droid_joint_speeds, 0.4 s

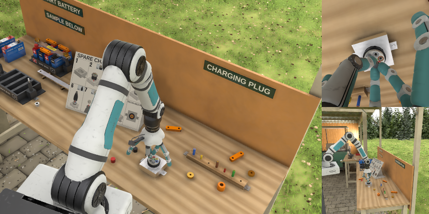R joints 4 40 112 0 28 -6, 540 -32 100, -1 0 -100, 100 4 -1, 7, tips 0 -11 147, 90 -29 145, 7 9 147, -7 9 147, -91 -30 144. Torso joints 831. Base. Camera -404 -348 1207, 73 22 -65, 33 -94 5

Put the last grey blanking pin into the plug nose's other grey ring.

[-0.01, 0.06, -0.01, 0.00, -0.05, 0.01, 1.00, 0.000, 0.000, 0.000, 0.000, 0.000, 0.000, 0.000, 0.000, 0.000, -0.003, 0.000, 0.000, 0.000, 0.000, 0.000, 0.000, 0.000, 0.000, 0.000]
